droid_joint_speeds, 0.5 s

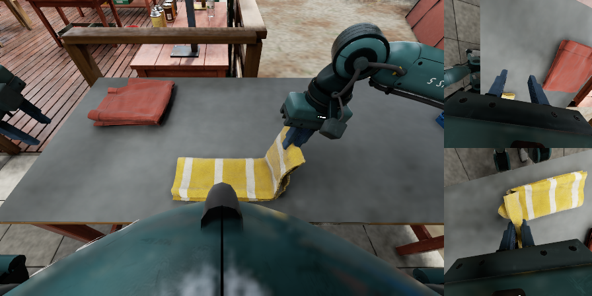R joints 85 53 -79 123 -86 90 -109, 371 -162 970, 0 15 -99, 1 99 15, 13. L joints 96 88 -82 119 -88 93 -59, 375 398 1014, 17 -1 -98, 98 0 17, 44. Torso joints 376. Base. Head 0 52. Camera 104 0 1297, 61 0 -79, 0 -100 0

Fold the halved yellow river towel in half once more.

[0.16, -0.65, -0.13, -0.21, -0.04, 0.32, 0.44, 0.93, 0.00, 0.00, 0.00, 0.00, 0.00, 0.00, 0.00, 0.60, 0.000, 0.000, 0.000, 0.000, 0.00, 0.00]
